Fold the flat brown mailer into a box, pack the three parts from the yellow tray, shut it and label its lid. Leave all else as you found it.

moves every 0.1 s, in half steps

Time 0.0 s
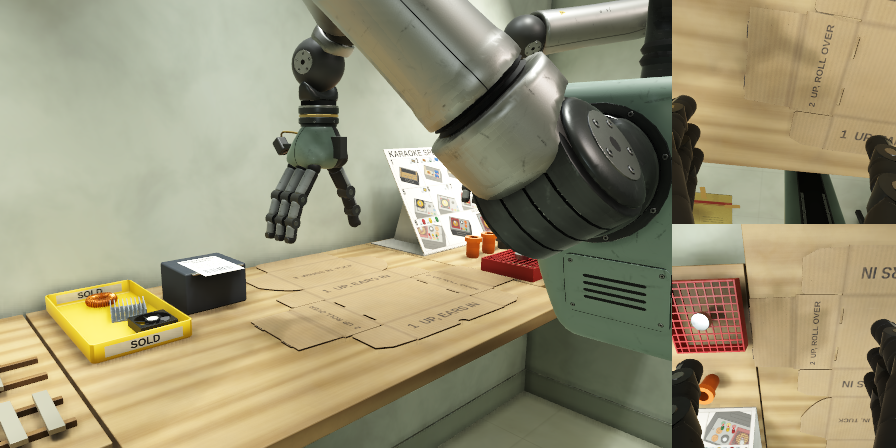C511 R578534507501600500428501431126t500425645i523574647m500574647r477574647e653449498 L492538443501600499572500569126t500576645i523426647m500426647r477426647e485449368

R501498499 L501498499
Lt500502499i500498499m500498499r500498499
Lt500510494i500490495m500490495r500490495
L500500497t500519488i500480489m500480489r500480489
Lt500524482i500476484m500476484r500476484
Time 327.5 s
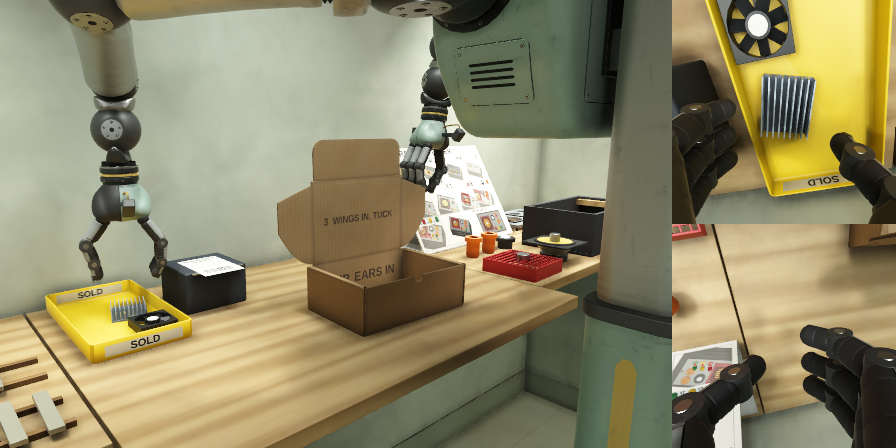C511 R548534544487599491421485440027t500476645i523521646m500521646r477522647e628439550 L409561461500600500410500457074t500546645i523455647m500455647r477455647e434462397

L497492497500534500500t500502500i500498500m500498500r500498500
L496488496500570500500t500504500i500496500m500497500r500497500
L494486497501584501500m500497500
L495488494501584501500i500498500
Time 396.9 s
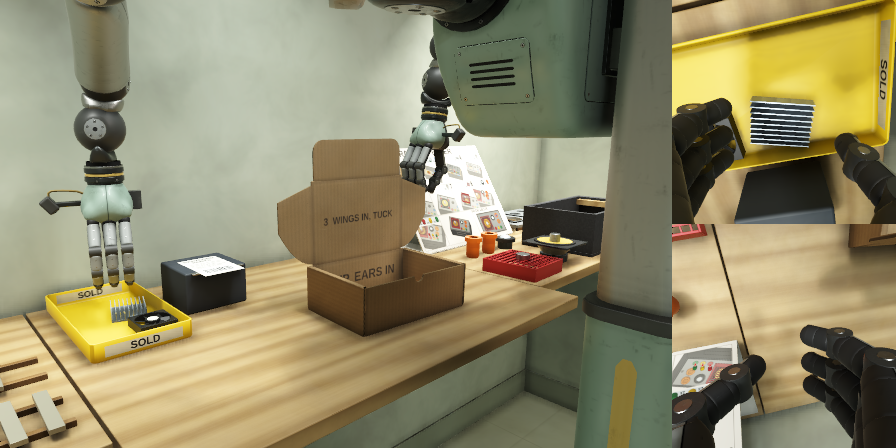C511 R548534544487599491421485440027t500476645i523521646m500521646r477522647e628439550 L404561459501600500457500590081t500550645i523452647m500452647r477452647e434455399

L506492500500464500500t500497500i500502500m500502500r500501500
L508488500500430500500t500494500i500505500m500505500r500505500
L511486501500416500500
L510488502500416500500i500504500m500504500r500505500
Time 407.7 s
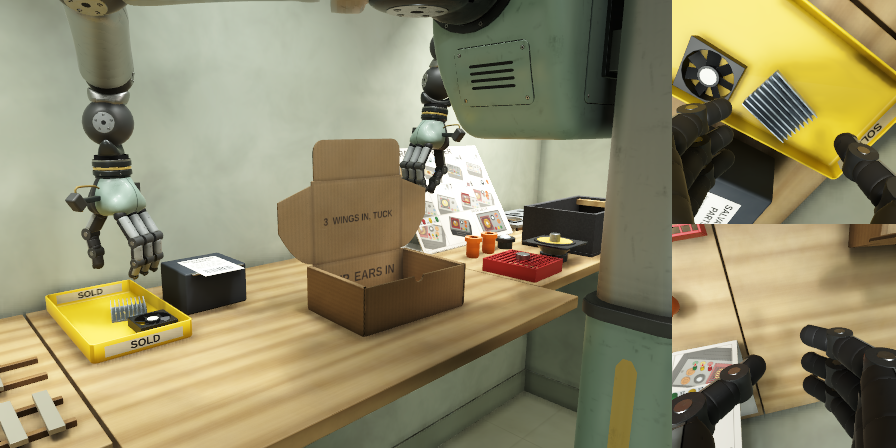C511 R548534544487599491421484440027t500476645i523521646m500521646r477522647e627438550 L407558460500600500409500542080t500550645i523452647m500452647r477452647e434457397

L490504495499584501500e501490516
L490512492499586501500e503490519
L490508495500578500500e499488514
L496508496500550500500e499498511
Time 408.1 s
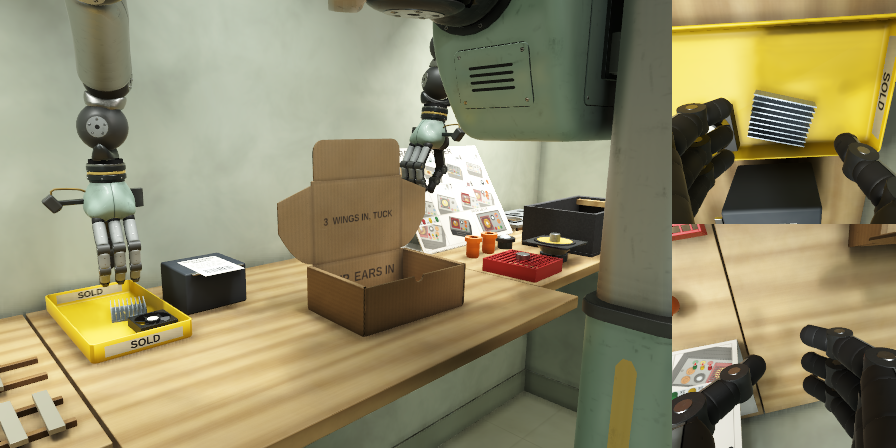C511 R548534544487599491421484440027t500476645i523521646m500521646r477522647e628439550 L404560459500600500450500586080t500550645i523452647m500452647r477452647e434454399

Le498504507
hold
hold
L504492499500464500500
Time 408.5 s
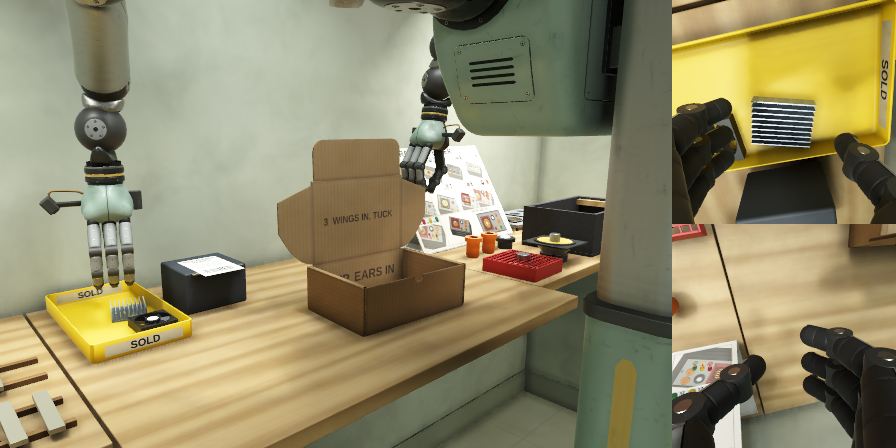C511 R548534544487599491421485440027t500476645i523521646m500521646r477522647e627438550 L404561459500600500457500590080t500550645i523452647m500452647r477452647e434455399

L508486500500430500500
L508486500500414500500
L508490500501416499500
L510492502501414499500
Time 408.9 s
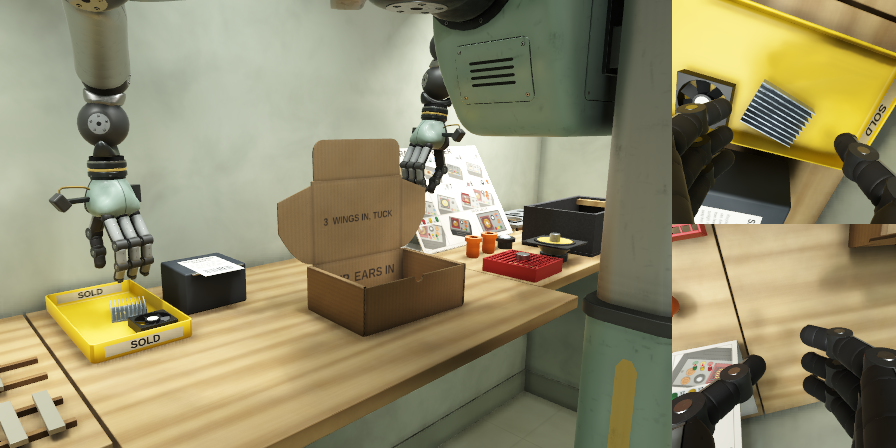C511 R548534544487599491421485440027t500476645i523521646m500521646r477522647e627438550 L405559459500600500419500559080t500550645i523452647m500452647r477452647e434457397

L508496503500416500500
L510500502500414500500e498508507
L511504503500416500500
L511508503500416500500
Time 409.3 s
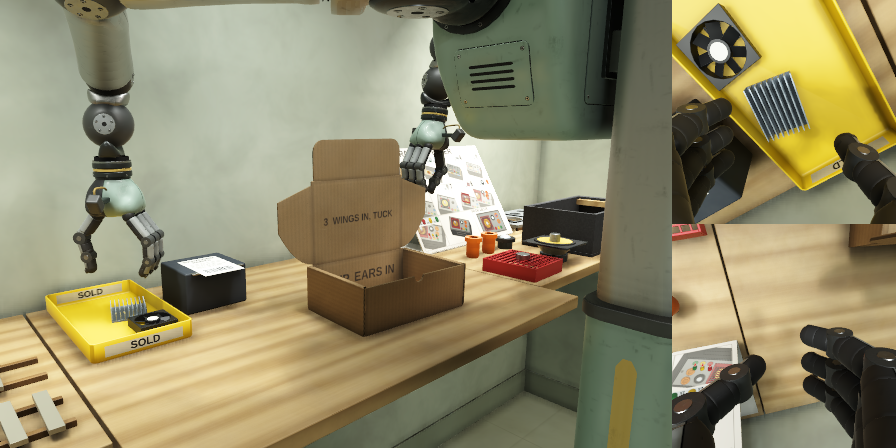C511 R548534544487599491421485440027t500476645i523521646m500521646r477522647e628439550 L407559460500600500400500492080t500550645i523452647m500452647r477452647e434459397

L508512503501420499500
L507510499501452499500
L504502499500482500500
hold
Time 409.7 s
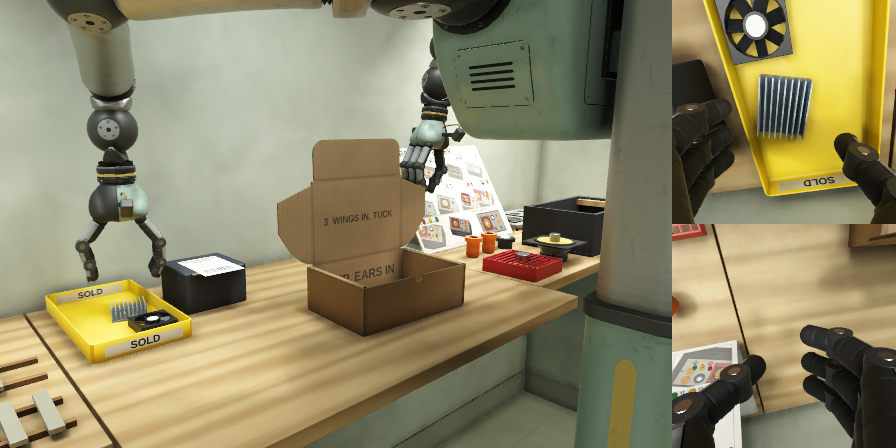C511 R548534544487599491421485440027t500476645i523521646m500521646r477522647e628439550 L408561460500600500411500455080t500550645i523452647m500452647r477452647e434462396

hold
L499492499500536500500
L496486496500572500500
L496486496501586501500
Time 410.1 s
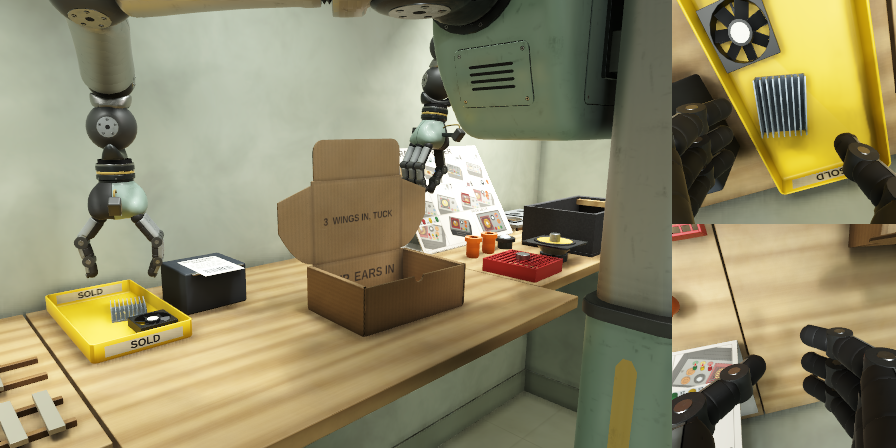C511 R548534544487599491421485440027t500476645i523521646m500521646r477522647e628439550 L408560460500600500404500472080t500550645i523452647m500452647r477452647e434460397

L496490496501584501500e498480507
Re496502501 L496492496499584501500
L496494498499584501500
L496500496499584501500e499486511
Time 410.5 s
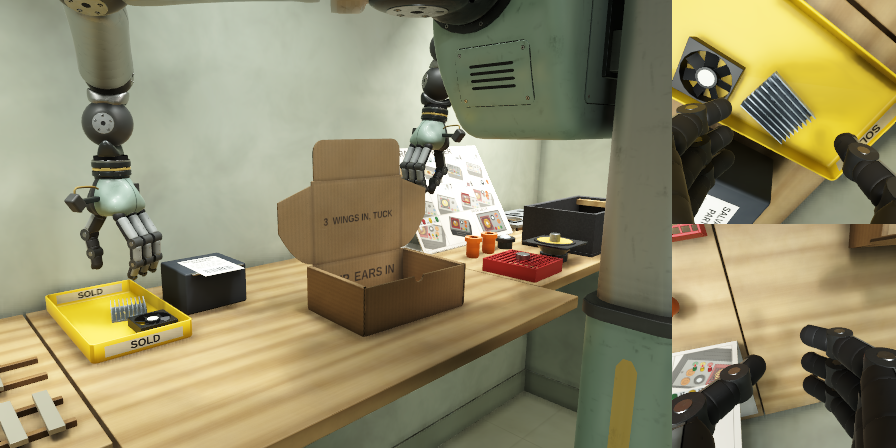C511 R548534544487599491421485440027t500476645i523521646m500521646r477522647e628439550 L406558460500600500409500542080t500550645i523452647m500452647r477452647e434458397

L492500497500584500500
L492510494500586500500
L493514495500580500500
L497510497500550500500
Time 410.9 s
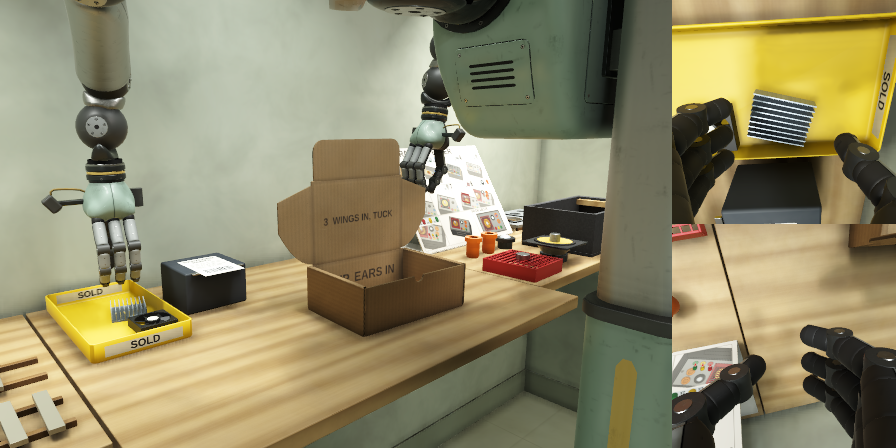C511 R548534544487599491421485440027t500476645i523521646m500521646r477522647e628439550 L405560459500600500444500583080t500550645i523452647m500452647r477452647e434455399

hold
hold
hold
L504492499501466501500t500497500i500503500m500503500r500503500
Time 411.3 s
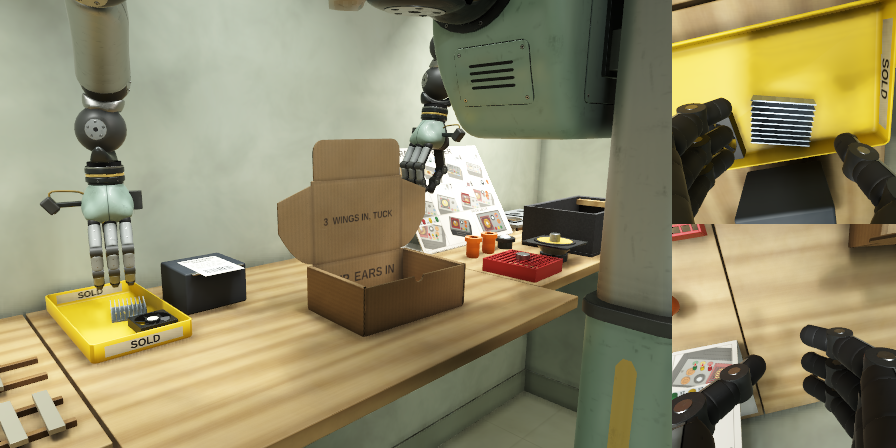C511 R548534544487599491421485440027t500476645i523521646m500521646r477522647e628439550 L404561459501600500457500590080t500550645i523452647m500452647r477452647e434455399

L508486500500430500500t500493500
L510486502500416500500t500498500i500501500m500501500r500501500
L510488502500418500500t500498500i500501500m500501500r500501500
L510492502500416500500t500492500i500505500m500505500r500505500
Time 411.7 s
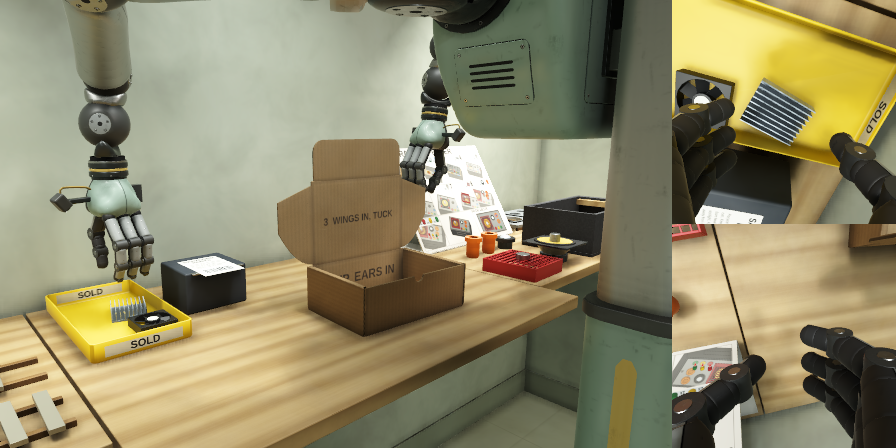C511 R548534544487599491421485440027t500476645i523521646m500521646r477522647e628439550 L406558460500600500415500553075t500546645i523454647m500454647r477454647e434457397

L510496502500416500500t500501500i500501500m500501500r500501500
L511500501501418499500t500494500i500504500m500504500r500504500e500506503
L511504501501416499500t500504500i500499500m500499500r500499500
L511508503500416500500
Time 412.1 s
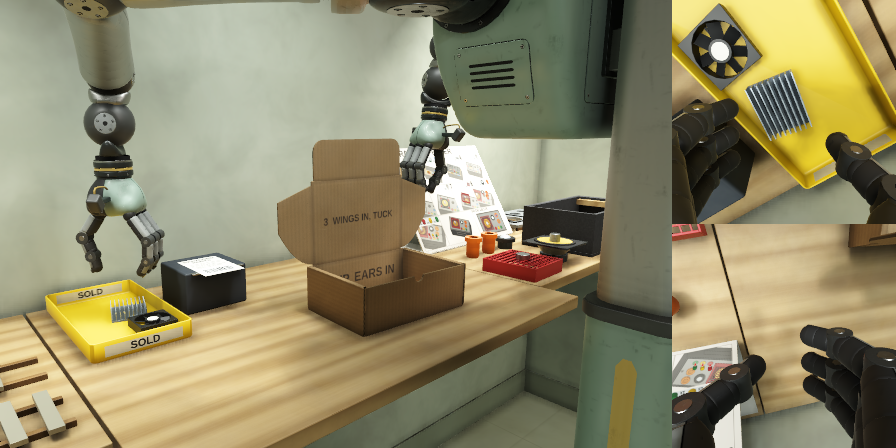C511 R548534544487599491421485440027t500476645i523521646m500521646r477522647e628439550 L407559460500600500400500493068t500543645i523457647m500457647r477457647e434459396

L511514503500422500500i500498500m500498500r500498500
L510510502500450500500
L504502499500482500500
hold
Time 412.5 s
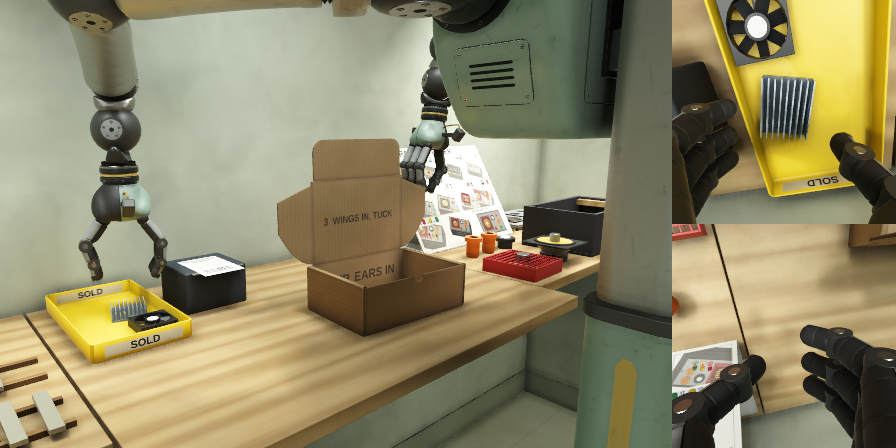C511 R548534544487599491421485440027t500476645i523521646m500521646r477522647e628439550 L409561461500600500410500457073t500546645i523456647m500455647r477455647e434462397

hold
L499492499500536500500t500502500i500498500m500498500r500498500
L496486496500570500500t500504500i500496500m500496500r500496500
L494486497500582500500
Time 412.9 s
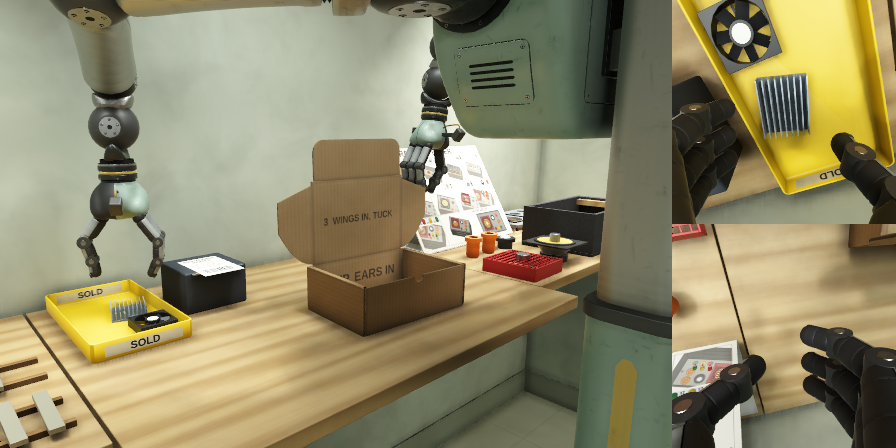C511 R548534544487599491421485440027t500476645i523521646m500521646r477522647e628439550 L408560461500600500404500474075t500547645i523455647m500455647r477455647e434460397

L495490494500584500500
L493492495500584500500e501484510
L493494495499584501500e499484511
L493498495500584503500e501484510
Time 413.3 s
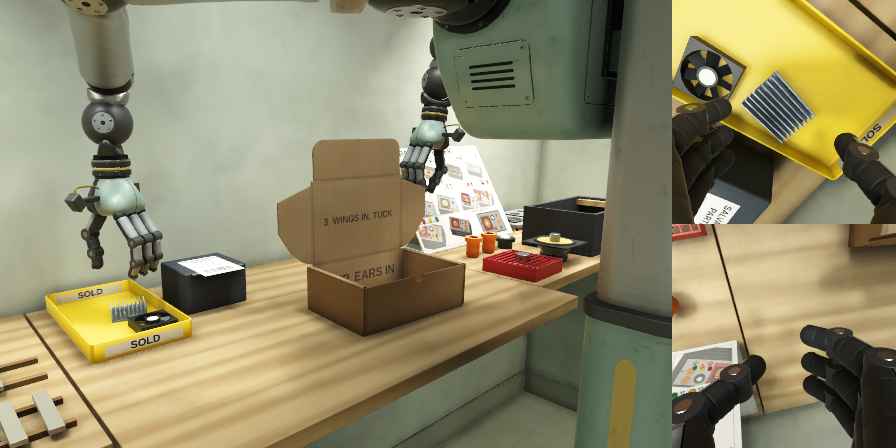C511 R548534544487599491421485440027t500476645i523521646m500521646r477522647e628439550 L406558460500600500409500542081t500550645i523452647m500452647r477452647e434457397

L493502495500584500500
L492508497500584500500
L492516494500578500500
L494508497501548501500
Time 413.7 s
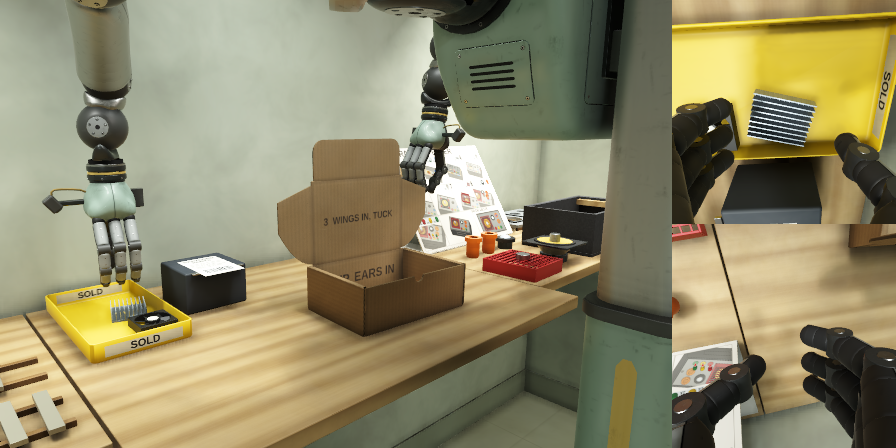C511 R548534544487599491421485440027t500476645i523521646m500521646r477522647e628439550 L404560459501600500450500586081t500550645i523452647m500452647r477452647e434455399

L500502497501518501500
hold
L503498497
L501496499500494500500t500497500i500502500m500502500r500502500
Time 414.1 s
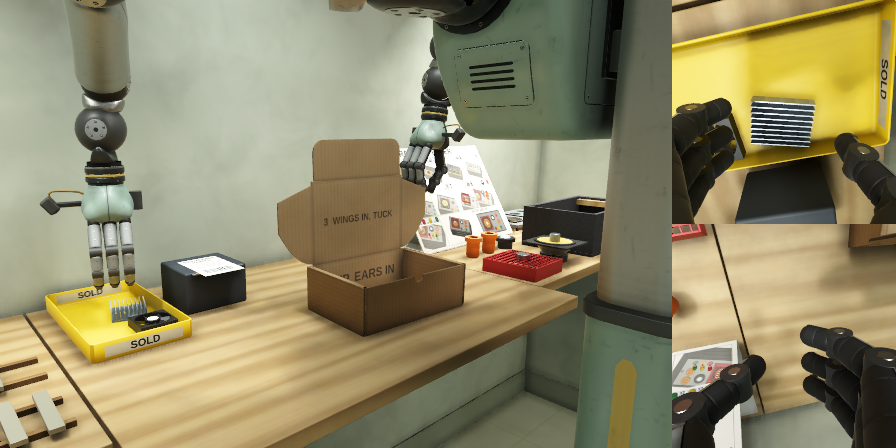C511 R548534544487599491421485440027t500476645i523521646m500521646r477522647e628439550 L404561459500600501457500590081t500550645i523452647m500452647r477452647e434455398

L506492500500464500500i500501500m500501500r500501500
L508488500500434500500t500490499i500505500m500505500r500505500
L510486502500418500500t500498500i500502500m500502500r500502500
L510488502500416500500t500494500i500504500m500504500r500504500
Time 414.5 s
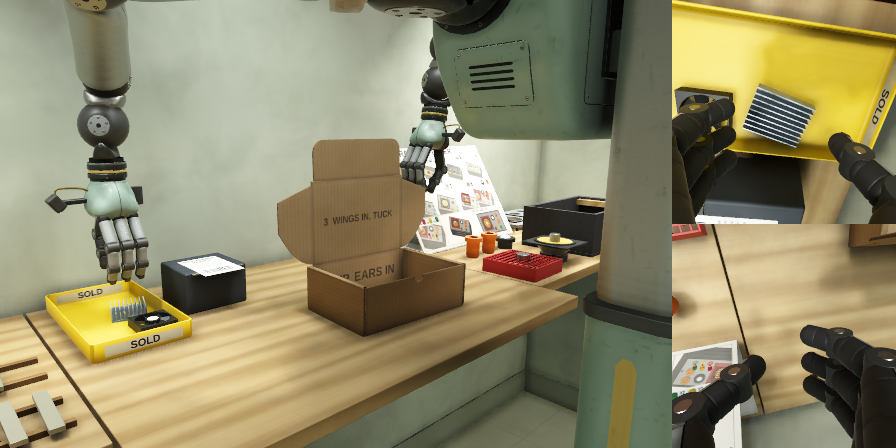C511 R548534544487599491421485440027t500476645i523521646m500521646r477522647e628439550 L405559459500600500424500565072t500544645i523455647m500455647r477455647e434457397

L510492502501416499500t500503500i500501500m500501500r500501500
L510496502501414499500t500502500i500499500m500500499r500499500e500508503
L511500501500414500500i500499500m500499500r500499500e500510506
L513504502500416500500e500510508
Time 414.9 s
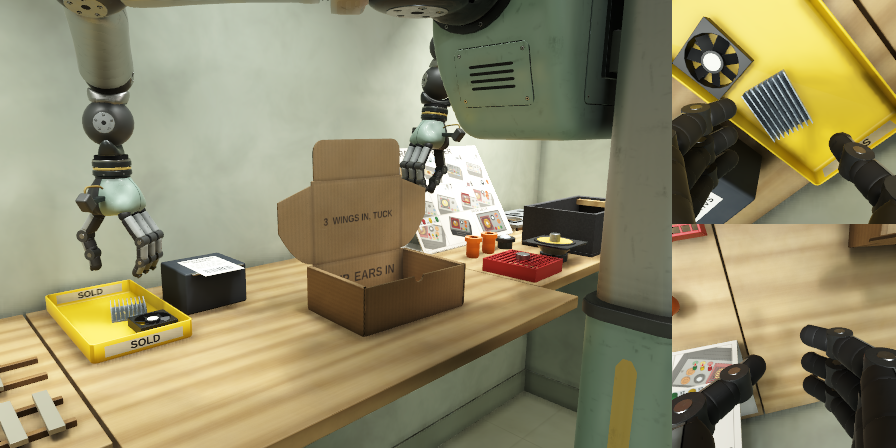C511 R548534544487599491421485440027t500476645i523521646m500521646r477522647e628439550 L407558460500600500401500515072t500545645i523455647m500456646r477455647e434459396

L514510503501416499500e501516504
L513512505501422499500
L508510500500450500500
L503500500500482500500
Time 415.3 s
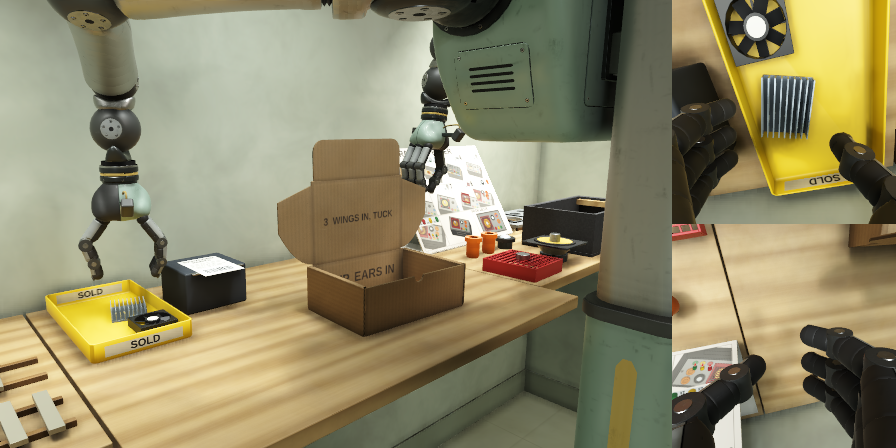C511 R548534544487599491421484440027t500476645i523521646m500521646r477522647e628439550 L409561461500600500410500457074t500546645i523455647m500455647r477455647e434462396

hold
L501498499500500500500
L501496499500506500500t500502500i500498500m500499500r500498500
L500492497500536500500t500504500i500496500m500497500r500496500
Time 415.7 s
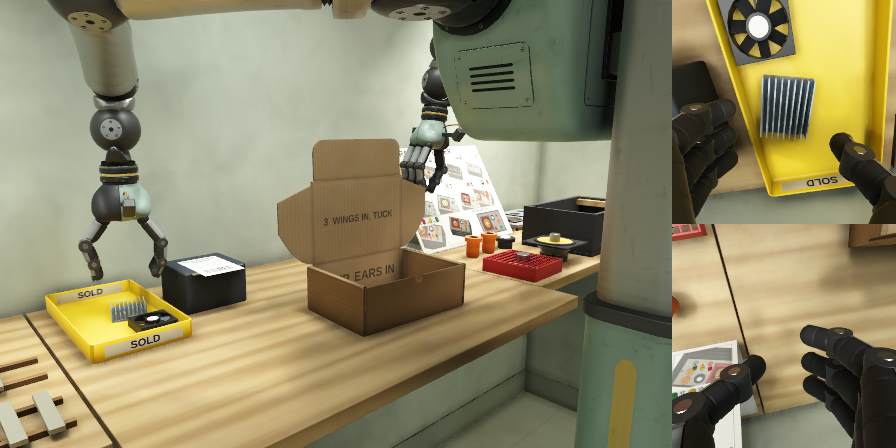C511 R548534544487599491421485440027t500476645i523521646m500521646r477522647e628439550 L409561461500600500410500457074t500546645i523455647m500455647r477455647e434462397

L496488496500566500500
L493486495500580500500i500498500r500498500
L493488495499584501500
L494492497500584503500
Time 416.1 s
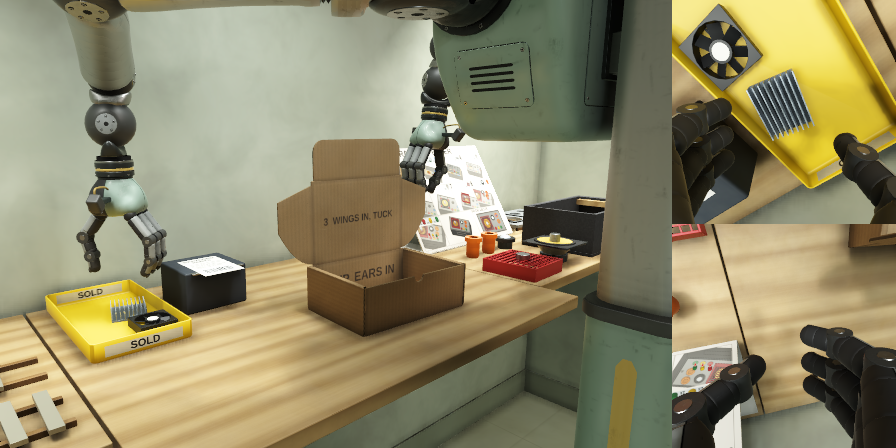C511 R548534544487599491421485440027t500476645i523521646m500521646r477522647e628439550 L408559460500600500401500512080t500549645i523452647m500452647r477452647e434459397

L494494497501582501500e498482507
L492498494500584500500
L492504494500586500500
L490512495499584501500
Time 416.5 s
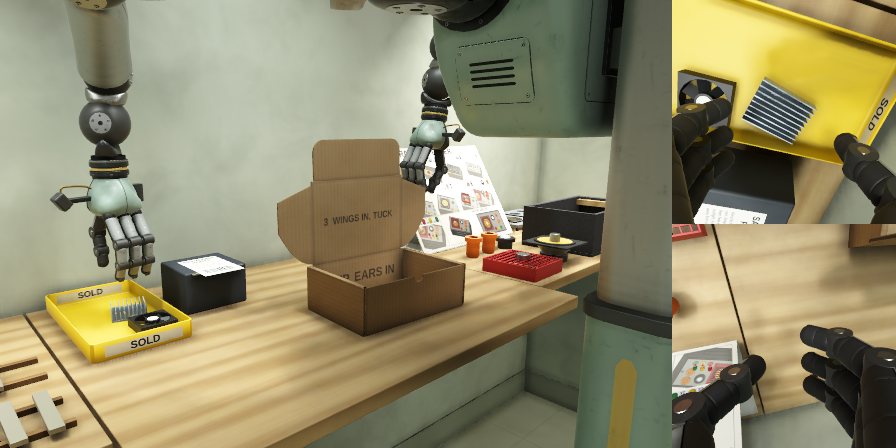C511 R548534544487599491421485440027t500476645i523521646m500521646r477522647e627439550 L406558460500600500421500561080t500550645i523452647m500452647r477452647e434456397

L490512495499578501500
L494508497500548500500
L500502497500516500500
L503498497
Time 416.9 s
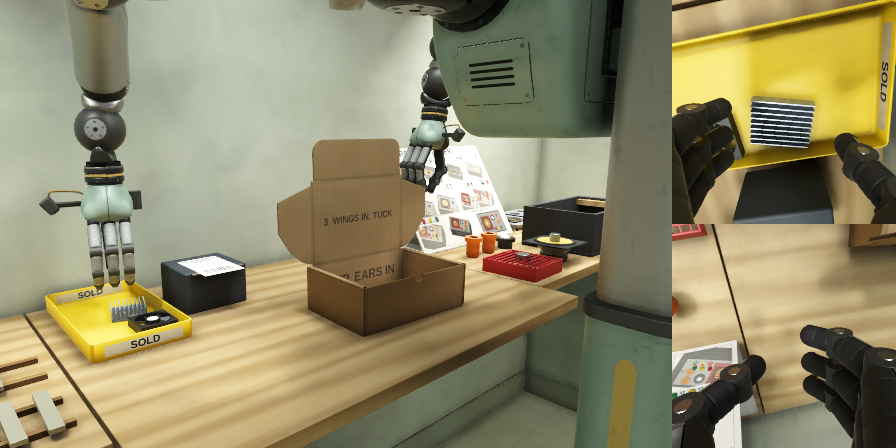C511 R548534544487599491421485440027t500476645i523521646m500521646r477522647e628439550 L404561459500600500456500590080t500550645i523452647m500452647r477452647e434456399

hold
L501496499501494501500t500497500i500502500m500502500r500502500
L506492500501466501500t500494500i500505500m500505500r500505500
L508488500500434500500
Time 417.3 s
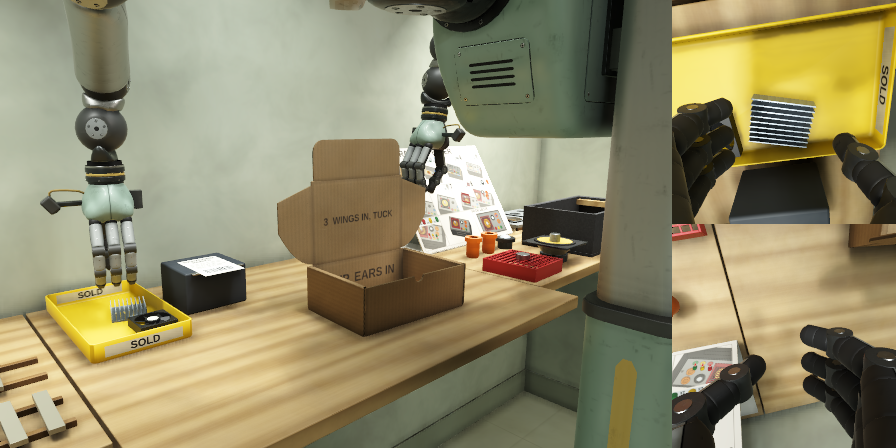C511 R548534544487599491421485440027t500476645i523521646m500521646r477522647e628439550 L404560459500600500447500585076t500548645i523453647m500454647r477453647e434456398

L510488502501420499500t500497500i500505500m500505500r500505500
L510488502501416499500t500498500i500504500m500504500r500504500
L508492500500418500500e498506504
L511496501500416500500t500500499i500501500m500501500r500501500e501504504
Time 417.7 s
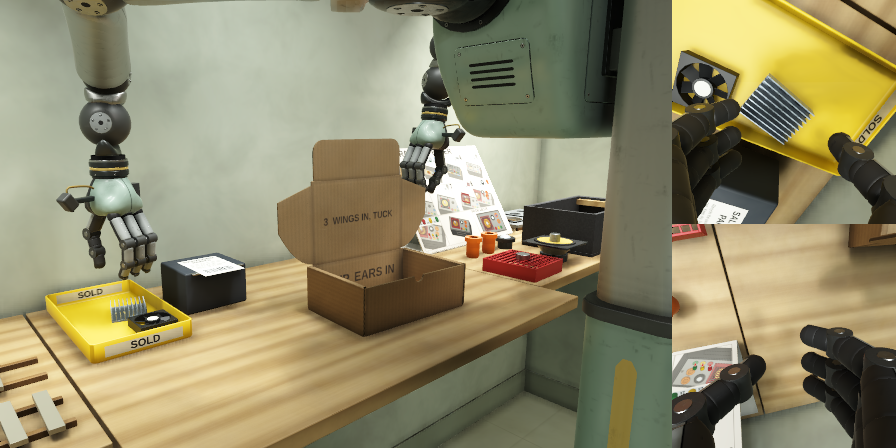C511 R548534544487599491421485440027t500476645i523521646m500521646r477522647e628439550 L406558460500600500411500545069t500545645i523458647m500458647r477458647e434458397

L513498502500416500500t500494500i500503500m500503500r500503500
L513502502501416499500t500499500i500501500m500501500r500501500
L514510503501418499500t500497500i500502500m500502500r500502500
L513514502500422500500t500501500i500499500m500499500r500499500
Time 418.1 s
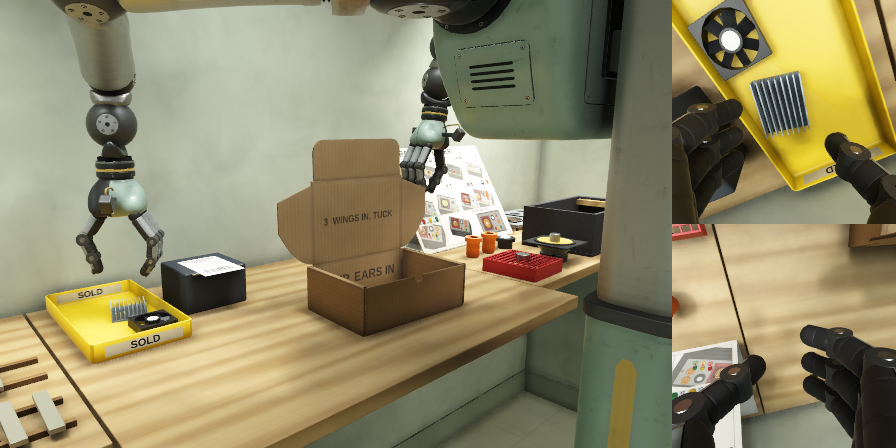C511 R548534544487599491421484440027t500476645i523521646m500521646r477522647e628439550 L408559460500600500401500485064t500542645i523460647m500460647r477460647e434460396

L508510503500450500500t500501500
Lt500501500
hold
L503498497500500500500
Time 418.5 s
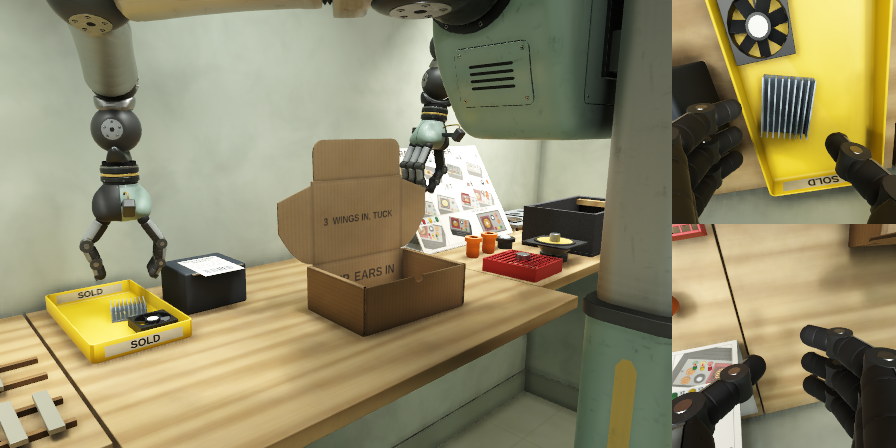C511 R548534544487599491421485440027t500476645i523521646m500521646r477522647e628439550 L409561461500600500410500457065t500542645i523459647m500459647r477459647e434462396

hold
L500496497500506500500t500502500i500498500m500498500r500498500
L497492497500534500500t500505500i500495500m500495500r500495500
L494488497500566500500t500508500i500493500m500492500r500493500
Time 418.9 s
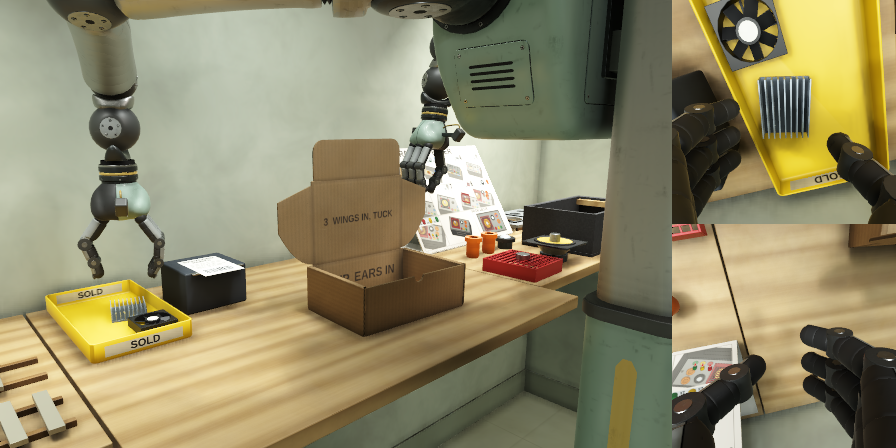C511 R548534544487599491421485440027t500476645i523521646m500521646r477522647e628439550 L409560461500600500404500473070t500545645i523457647m500457647r477457647e434462396

L494486497500582500500i500494500r500494500
L496488496500584500500t500504500m500496500e498480510
L495492494499584501500e499482511
L493494495499584501500e501484513
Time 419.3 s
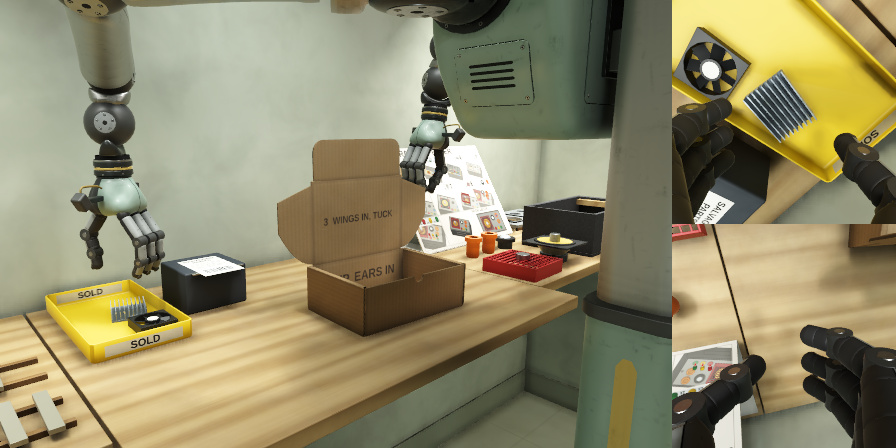C511 R548534544487599491421485440027t500476645i523521646m500521646r477522647e628439550 L407558460500600500404500526080t500549645i523452647m500452647r477452647e434458397

L493500495500584500500
L490502495500584500500
L490508495501584501500
L492514494501578501500
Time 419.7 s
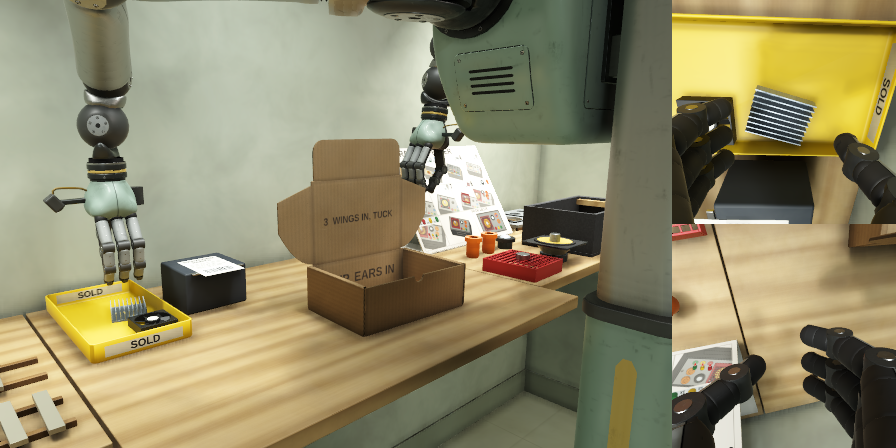C511 R548534544487599491421484440027t500476645i523521646m500521646r477522647e628440550 L405560459500600500443500582080t500549645i523452647m500452647r477452647e434456398

L496510496500548500500
L499502499500518500500
L501498499
hold
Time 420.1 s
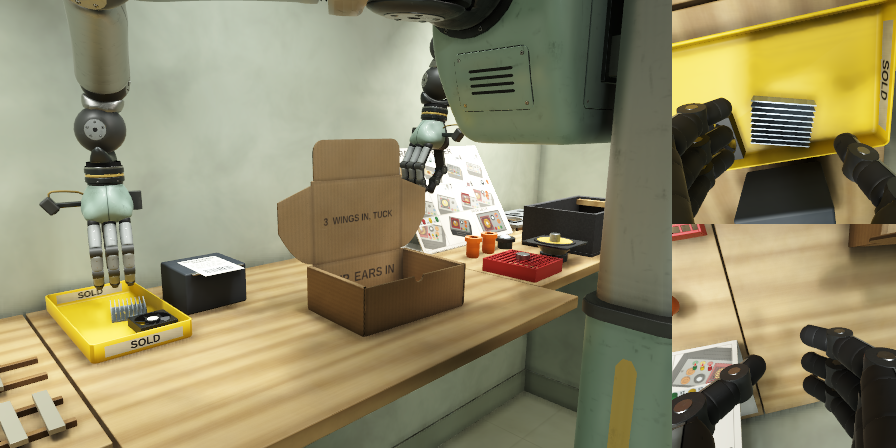C511 R548534544487599491421485440027t500476645i523521646m500521646r477522647e628440550 L404561459501600500456500590080t500549645i523452647m500452647r477452647e434456398

L501496499500494500500t500497500i500502500m500502500r500502500
L506492500500464500500i500501500m500501500r500501500
L508488500500434500500t500491500i500504500m500504500r500504500
L510488502500420500500t500499500i500502500m500502500r500502500
